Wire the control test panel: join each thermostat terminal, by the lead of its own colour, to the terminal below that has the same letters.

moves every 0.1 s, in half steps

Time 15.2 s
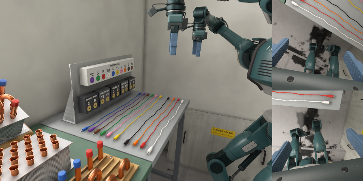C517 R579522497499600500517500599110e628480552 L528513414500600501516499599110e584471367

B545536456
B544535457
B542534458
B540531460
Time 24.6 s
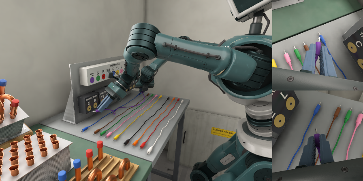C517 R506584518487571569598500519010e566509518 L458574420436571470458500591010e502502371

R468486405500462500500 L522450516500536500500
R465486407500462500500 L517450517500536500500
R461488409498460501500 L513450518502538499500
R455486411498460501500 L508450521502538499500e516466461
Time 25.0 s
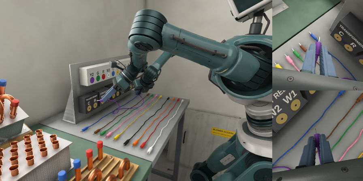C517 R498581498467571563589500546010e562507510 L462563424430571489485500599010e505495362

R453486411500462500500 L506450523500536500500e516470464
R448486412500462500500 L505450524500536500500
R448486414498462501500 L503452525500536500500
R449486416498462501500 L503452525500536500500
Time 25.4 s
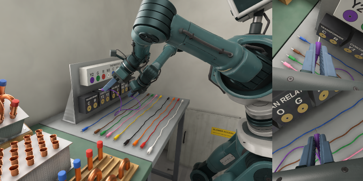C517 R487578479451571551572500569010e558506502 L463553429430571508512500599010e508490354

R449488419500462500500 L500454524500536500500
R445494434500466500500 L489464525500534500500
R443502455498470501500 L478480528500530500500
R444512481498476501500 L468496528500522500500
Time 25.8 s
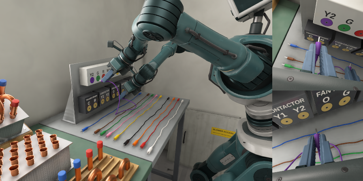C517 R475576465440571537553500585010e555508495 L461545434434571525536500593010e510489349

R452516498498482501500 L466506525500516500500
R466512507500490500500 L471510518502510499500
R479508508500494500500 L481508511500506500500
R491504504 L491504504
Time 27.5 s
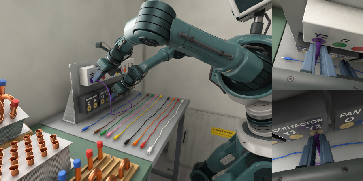C517 R462579469438572531545500590010e553515491 L450547440437572530544500590010e507492355

R472500513 L474502512e498498514
R474500512 L478502511
hold
hold
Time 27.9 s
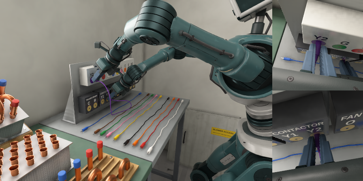C517 R461579469438572531545499590010e553516490 L449547441437572530544501590010e507492356

R485500506 L485500506
R491500504 L491500504
R498500501 L498500501
R503500500 L502500499
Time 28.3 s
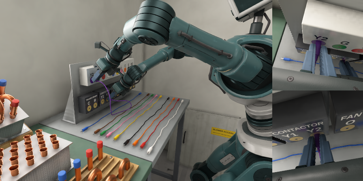C517 R461579469438572531545500590010e553515491 L449547441437572530544500590010e507492355

R504500499 L503500498
R503500498501500502500
hold
hold
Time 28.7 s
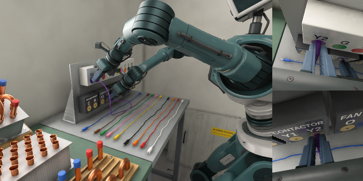C517 R461579469436570531544500590010e553515492 L449547441436571531544500590010e507492354

R502500499499500498512 L502500499500500500512
R500500500
R500498500500500500500 L502500499
hold
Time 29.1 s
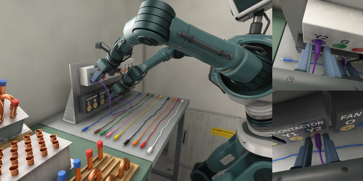C517 R461579469437571531544500590022e553515492 L449547440436570531544500590022e507492354

hold
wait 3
R508494497 L504496499
R519486491 L509492496
R534472485 L520486490
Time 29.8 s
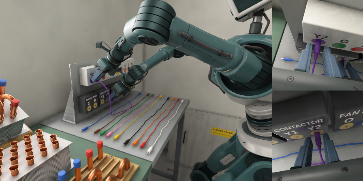C517 R463578468437571531544500590022e554513493 L450546440436571531544500590022e507491354

R545460480 L528480484
R560448474 L536474481
R569444472500502500500 L541472478499498498500
R570450484500508497500 L540476476499492498500
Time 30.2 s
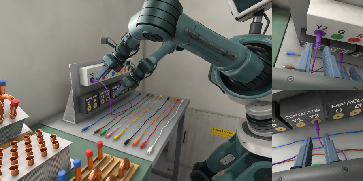C517 R475568463436570531544500590022e557503497 L457541436436571531544500590022e510489348

R567462503500514497500 L534484475499486498500
R562480527499522498500 L526496474499480498500
R554496547498528497500 L520506473500474497500e506484505
R548510566499534496500 L516516471500468497500
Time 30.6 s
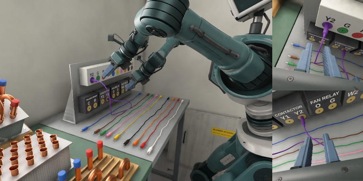C517 R488563467442572539557500582022e560496502 L464540430434572521530500595022e512486347

R545516576499536496500 L512518472498464497500
R545522579498538497500 L509522471498462497500
R543522580498540497500 L510522473499460496500
R543520580498538497500 L512522472500462497500
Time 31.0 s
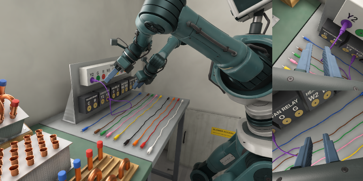C517 R497566482455573551575500566022e564497509 L466543425432573505507500600022e511485352

R546520580498538497500 L510520470500462497500
R545522579499538498500 L510520470500462497500
R544522577499538498500 L512520472499462496500
R543522580498540497500 L512522472500462497500
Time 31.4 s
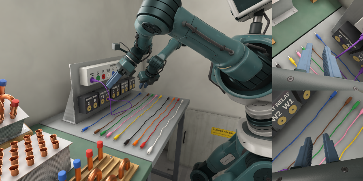C517 R508571501474575561592500539022e568499517 L468548418436575484475500597022e510485356

R542520578496540498500e523506532 L510524473500462497500
R537522575497538500500 L502532476500462497500
R530522572497538500500 L496542481500462497500
R522526568497538500500 L489556488502462496500e485524538
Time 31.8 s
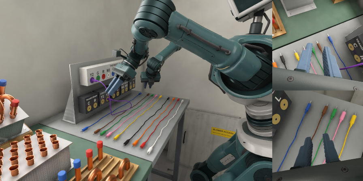C517 R515575515490576564599500515022e573502524 L469554413443576469452500588022e507488361

R514528564497538500500 L479566495503462498500
R507530561497538500500 L472576498503462498500
R502530558497538500500 L468580501502464499500
R501530556497538500500 L466582505502464499500
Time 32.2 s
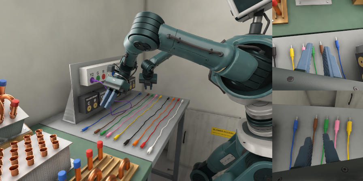C517 R518582530511578561598500483022e573508526 L463571412458578454426500568022e503498372

R500530552498534501500 L467578506503466498500
R501526546498530501500 L474568504503470498500
R501520536498526501500 L477556502503476500500
R502512526498518501500 L484540502503482500500
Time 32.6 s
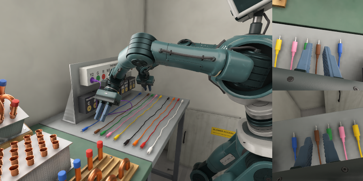C517 R519588540525579556592500460022e572514525 L457586413470580447413500549022e502510381

R499508516498510501500 L490524503502488499500
R500504507 L496510501
hold
R500500500
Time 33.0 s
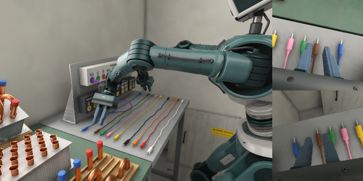C517 R519589542527580554590500456022e572516525 L456589413474580446410501544022e502513383

L500500500
L498502501498500501500
R501506502506500498500 L500506500495500504500
R501512504509500496500 L499512498492500506500
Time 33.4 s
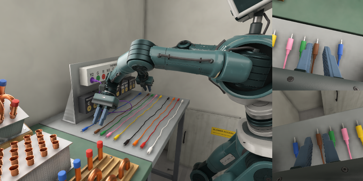C517 R519589543527580554590500456022e571516525 L456589413473579445410500544022e502514384

R502522506513500493500 L498520497487498507500e501532519
R503526508517500493500 L496526495483498507500
R504528505513500493500 L498528494487498507500
R502524503508500497500 L499524496492500503500
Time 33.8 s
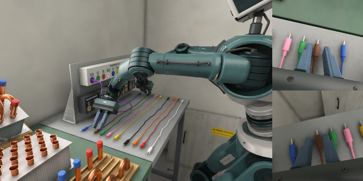C517 R519594544531572562590500456022e568521521 L455595412470572437410500543022e502520389

R501518502 L500516497
R500512500 L500510500
L498504501
hold
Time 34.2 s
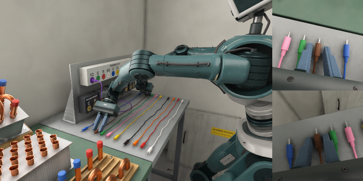C517 R519597544531571564590501456022e567522520 L455597412470571436410500543022e503522390

L500504500500500500500
hold
R500504500499500498478 L498504501500500500478
hold
L500504500
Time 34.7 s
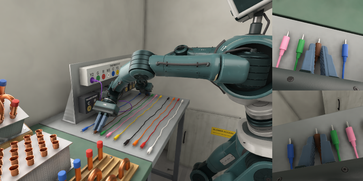C517 R519597544531571564590500456011e567523520 L455597412469570436410500543011e503522390

hold
R504502499 L503502498
R508496497500498500500 L508496497502502499500
R514486492500496500500 L515486494502506499500
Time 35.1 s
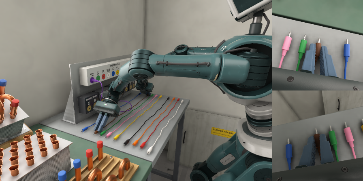C517 R520596544530570564590500457010e567522520 L456597412469571437410500544011e503521389

R524466485500490500500 L525466490500510500500
R533452481500484500500 L535452487499514498500
R543438474500480500500 L545438484499520498500
R549428469499478498500 L551428482500524500500
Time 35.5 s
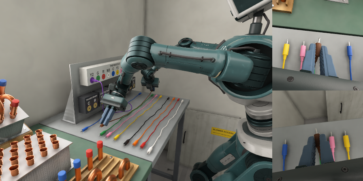C517 R526587540523571567594501467010e574512527 L463587409462571440416500554011e501511380

R547426469499474498500 L554426486500526500500
R536430471500472500500 L553428498499528498500
R518438477502472499500 L549434516499528498500
R500444480500468497500 L543438535500532500500
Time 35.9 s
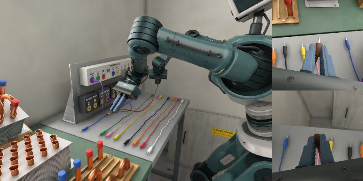C517 R534573533509571570599501487010e583500532 L474572409451571450429500570011e503499371

R481452484499464498500e520460500 L540444555500534500500
R467458489500464500500 L535448569497536500500
R461462491500464500500 L534452577499538498500
R460462492500462500500 L535456579500538500500
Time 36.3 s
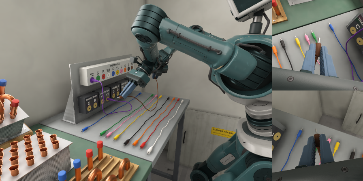C517 R527562530488571570599500517010e587493532 L483559425438571467453500588011e506491375

R461464491498462501500 L536462580500538500500
R464466491498462501500 L535468583500538500500
R468472493500462500500 L538478586502538499500
R470474492500462500500 L539486588502538499500
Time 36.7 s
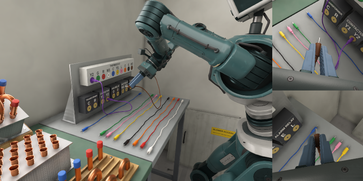C517 R519555529469571564590500544010e592490534 L491553443431571486480500598011e509487384

R473474493500462500500 L539492588500538500500
R474474492498462501500 L541494591500538500500
R475476493498462501500 L540494589502538499500e518494546
R475476493500462500500 L540494589502538499500
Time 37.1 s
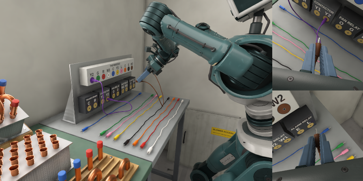C517 R514549527452571552574500568010e599489537 L500551462430571506508500600011e512486394

R474476492501462502500 L543494590500540500500
R474476492501464502500 L542496588500538500500
R474478494498466501500 L534500584502534499500
R475482496498470501500 L522508578502532499500
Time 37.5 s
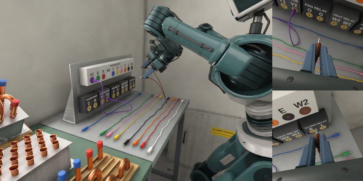C517 R508544526440571538553500585010e604490540 L508551481434571524534500594011e516487403

R477490499500476500500e508498501 L503522565501524502500
R478496504500484500500 L484536553500516500500
R477502506500492500500 L463548541502510499500
R479508508 L450558534
